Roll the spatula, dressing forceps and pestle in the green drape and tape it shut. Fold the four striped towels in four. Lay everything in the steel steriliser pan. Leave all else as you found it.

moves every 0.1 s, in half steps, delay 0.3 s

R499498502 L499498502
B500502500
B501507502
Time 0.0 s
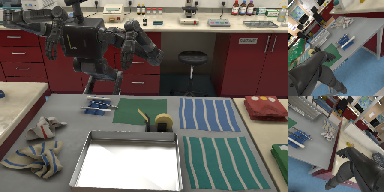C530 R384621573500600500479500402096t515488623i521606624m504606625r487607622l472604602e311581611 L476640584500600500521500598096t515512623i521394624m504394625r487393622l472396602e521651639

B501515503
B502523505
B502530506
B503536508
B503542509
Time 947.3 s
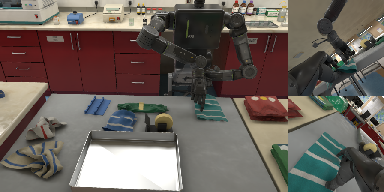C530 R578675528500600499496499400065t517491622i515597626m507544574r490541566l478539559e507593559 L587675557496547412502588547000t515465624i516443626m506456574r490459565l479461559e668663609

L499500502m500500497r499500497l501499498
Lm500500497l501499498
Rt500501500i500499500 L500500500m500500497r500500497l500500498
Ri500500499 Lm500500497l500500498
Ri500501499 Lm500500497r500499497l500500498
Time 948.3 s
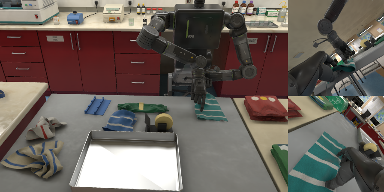C530 R578675529500600499496499400064t518492623i516598625m507544574r490541566l478539559e507593559 L587675558496547412502588547000t515461623i516446625m507456565r490459558l478459552e668664610

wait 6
Rt499501500
hold
R497506501t499501501
R496498500
R496486500
R494472499t499500500
R490460497500498500500t498500501e486468504
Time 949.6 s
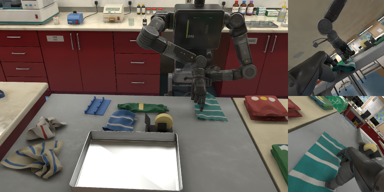C530 R578675528500600499496499400064t518492623i515598626m507544574r490541566l478539559e507593559 L588675558496547412502588547000t515461623i516446625m507455563r490458556l478458551e668664610

R485456498497496501500t498497500i500507499
R475456499496492500500t498499501
R462460499496490500500t499499500
R449462496494488499500t499502501i499500500
R442466497493488500500e435472532
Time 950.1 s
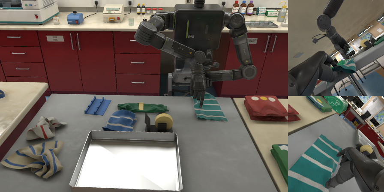C530 R575668528499600499498499400066t516491624i516600625m507544574r490541566l478539559e505588559 L587675558496547412502588547000t515461623i516446625m507455563r490458556l478458551e668664610

R439468497493490500500t500504501i500495501e435472537
R441470498493490500500t500508502i500491502m500499499r500500499l501500499e439476539
R443472499494490499500t500502500i500499500m500499501r500500501l501500500e438482543 L500494500
R444476500494492499500t500503500i500498500m499500500r500499500e440486544 L501488498504500500500
R445472499494494499500t500497499i500502499m500500501r500500501 L500474496509500501500
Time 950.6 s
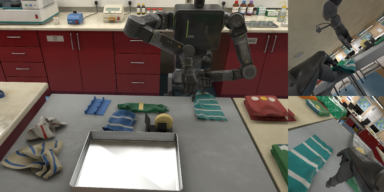C530 R561658527500600492508492401060t515495625i515597626m507544574r490541566l479539559e487580568 L587675557496547412502588547000t515461623i516446625m507455563r490458556l478458551e669664610

R445476499494494499500t500499500 L500468493514500499500
R445476499494492499500t500504501i500496501m500500499r500500499l500500499 L500458488519500499500
R445478499494492499500t500501500i500501500m500501500r500500499l500499500 L501452482523500500500e499494481
R444478500494494499500t500502500i500496500m500500499 L500450479526500499500e495494476
R443478499494494499500t500497499i500502499m500500501r500500501l500500501 L500452477528500500500e489496475
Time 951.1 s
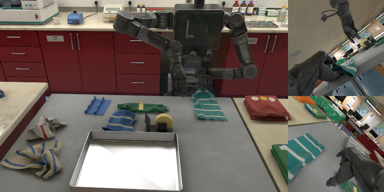C530 R549653526502599488514487402060t515495625i515597626m506543574r490540566l479539559e476578577 L587671557497553415502585553000t515461623i516446625m507455563r490458556l478458551e669663609

R445480499494494499500t500498500 L500458477528500500500
R452484500496494500500t500504500i500497500m500500499r500500499l500500499 L500462472528500500500
R463488500496496500500t500500499i500499500m499500500r499500500l500500499 L501466470527500497500
R474492501497498501500t500502499i500499500m500500501r500500501l501500500 L501470470527500497500
R484494500497498501500t500499500i500498500m500500501r500500501l500500501 L501472470528500500500
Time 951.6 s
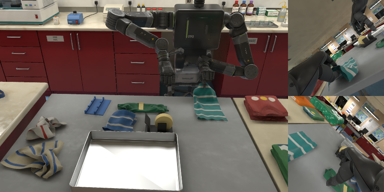C530 R535648526504598482519482404059t515496625i515596625m506544574r490540566l479539560e463577591 L587660552497571430503570571000t515461623i516446625m507455563r490458556l478458551e667662604

R493496500t500506501i500492501m500500498r500500499l500500499 L502476469528500500500
Rt500501500i500501500m500500499r500500499l500501500 L500478468526500499500e472488461
Rl501500500 L500482468527500497500e472486461
Rm500500501r500500501l500500501 L502484469529500498500e471484462
L502484469529502498500
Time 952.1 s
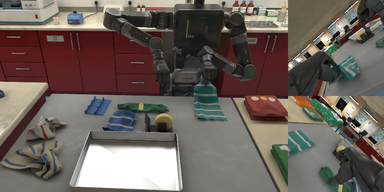C530 R529647526504598480521480404050t515501625i515589626m506544573r490540566l479539559e459578598 L587655545497586449504552586000t515461623i516446625m507455563r490458556l478458551e661661597

L502486469526502499500
L502488469526502499500
L502488469529502498500
L500488468529502498500e475476463
L501492466528502500500e486466455
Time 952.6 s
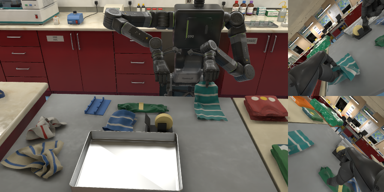C530 R529647525504598480521480404054t515499624i515594626m506544574r490540566l478539560e459578598 L587651537499596472505528596000t515461623i516446625m507455563r490458556l478458551e653656587

L501494466526502499500e497460452
L502496464527502497500e500456452
L500498463527502497500e501454454
L500502463529502498500e502454457
L501504462528502500500e502454460
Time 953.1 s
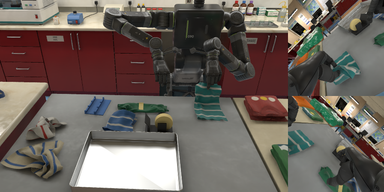C530 R529647525504598480521480404054t515499624i515594626m506544574r490540566l478539560e459578598 L586650530500600494508506600000t515461623i516446625m507455563r490458556l478458551e650651579

L500506461526504499500e501452462
L501510459527504497500e500452463
L499514458527502497500e495450465
L500516456527502497500e491450467
L499520453526502499500e487448470
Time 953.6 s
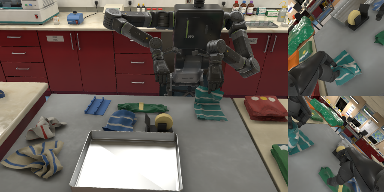C530 R529647525504598480521480404054t515499624i515594626m506544574r490540566l478539560e459578598 L586652521502598518510482598000t515462623i516446625m507455563r490458556l478458551e650639568

L500530452526500499500e485446470
L501538450524498498500e474450473
L502544453524500498500
L502546457522500499500
L501544466515500497500
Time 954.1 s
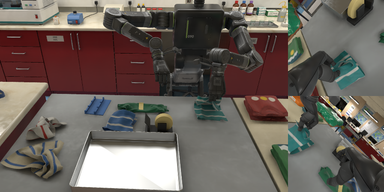C530 R529647525504598480521480404054t515499624i515594626m506544574r490540566l478539560e459578598 L585658511504591541510459591000t515462623i516446625m507455563r490458556l478458551e648626560

L501538475510500499500
L500530484505500499500
L501518491503500499500
L502508497
hold
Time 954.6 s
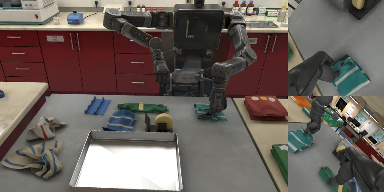C530 R529647525504598481521480404054t515499624i515594626m506544574r490540566l478539560e459578598 L585668502506584555510445583000t515462623i516446625m507455563r490458556l478458551e636619557

hold
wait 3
R503498502 L503498502
L504498505
hold
R503498502
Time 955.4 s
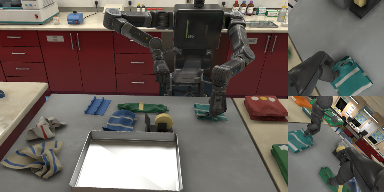C530 R529647525504598480521480404054t515499624i515594626m506544574r490540566l478539560e459578598 L585670501506583555509445583000t515462623i516446625m507455563r490458556l478458551e634619557

hold
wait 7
L502490504
L502484508497500501500
L504476514495500501500
L503472518492500502500
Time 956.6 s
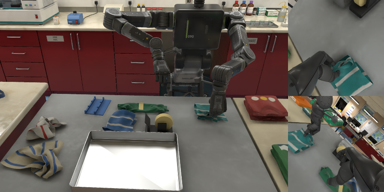C530 R530647525504598480521480404054t515499624i515594626m506544574r490540566l478539560e459578598 L586670501506583555509445583000t515462623i516446625m507455563r490458556l478458551e634619557

L505466524492500502500
L504466530490498501500
L504468537488498500500e545506503
L503474539487500502500e548496500
L504480537490500501500e544494500
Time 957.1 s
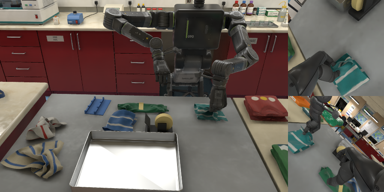C530 R530647525504598480521480404054t515499624i515594626m506544574r490540566l478539560e459578598 L586665504506586551510449585000t515462623i516446625m507455563r490458556l478458551e640621557

L504484533492500502500e534494501
L503490527e525496501
L502492520497500501500e518494501
L501498510502500501500e505494499
L502502501504500500500
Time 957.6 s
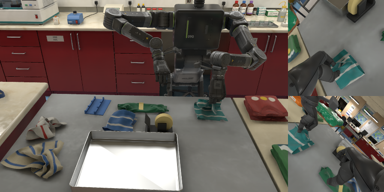C530 R530647525504598480521480404054t515499624i515594626m506544574r490540566l478539560e459578598 L586659513504591542510458590000t515462623i516446625m507455563r490458556l478458551e652621558

L501508494509502501500
L502512489512502500500
L501516482514500499500
L500522479515500497500
L501526475515500497500
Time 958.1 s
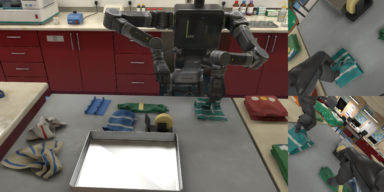C530 R530647525504598480521480404054t515499624i515594626m506544574r490540566l478539560e459578598 L586660514504590544510456589000t515462623i516446625m507455563r490458556l478458551e652620558

L501530475515500497500
L501528478514500499500
L500526479512500500500
L500518484507500500500
L502514489505500499500
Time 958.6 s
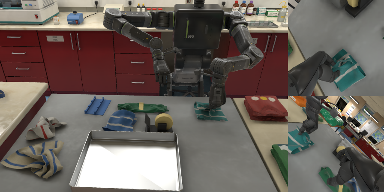C530 R530647525504598480521480404054t515499624i515594626m506544574r490540566l478539560e459578598 L586665509506583556509444582000t515462623i516446625m507455563r490458556l478458551e643619556

hold
hold
L502498501
hold
hold
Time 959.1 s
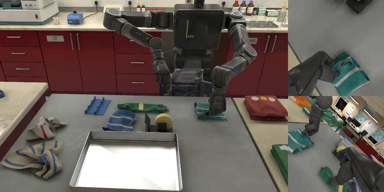C530 R530647525504598480521480404054t515499624i515594626m506544574r490540566l478539560e459578598 L586670505507578562509438578000t515462623i516447624m507455563r490458556l478458551e635616556

L501490505496500500500
L501480510492500502500
L503470515487500502500
L504462521483500502500
L503456527476500502500
L504454533473498503500
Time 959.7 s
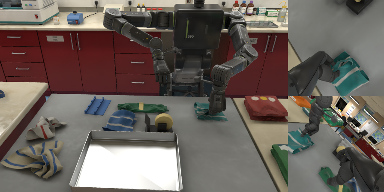C530 R530647525504598480521480404054t515499624i515594626m506544574r490540566l478539560e459578598 L586669506507580559509440580000t515462623i516447624m507455563r490458556l478458551e638617556

L502458536473498503500
L503464539473498503500
L502468540470500504500e545506510
L503472543470500504500e545504510
L503472543470498504500e538506510
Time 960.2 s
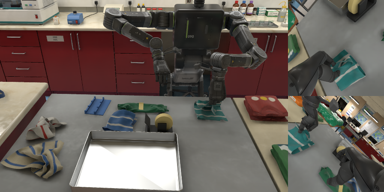C530 R530647525504598480521480404054t515499624i515594626m506544574r490540566l478539560e459578598 L586659512504592540509460591000t515462623i516446625m507455563r490458556l478458551e653621558

L503476543473498503500
L503478543473498503500
L503484543471498502500
L505490544471498502500
L503494543470498504500
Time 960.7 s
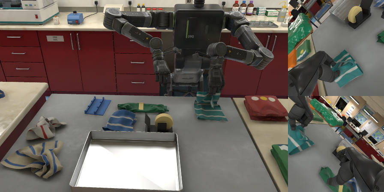C530 R530647525504598481521480404054t515499624i515594626m506544574r490540566l478539560e459578598 L586653520502598518509482598000t515462623i516446625m507455563r490458556l478458551e661622560

L504498541471498502500
L504502541471498502500
L504502541471498502500
L503506543471498502500
L503508543471498502500e499516509
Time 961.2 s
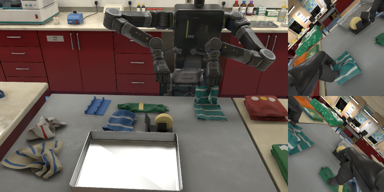C530 R530647525504598480521480404054t515499624i515594626m506544574r490540566l478539560e459578598 L586651529500600492507508599000t515461623i516446625m507455563r490458556l478458551e665626563

L504508541469498501500e498514508
L503510539468498503500e495518509
L503512539470498504500e491522511
L503514539471498502500e490522510
L504514537471498502500
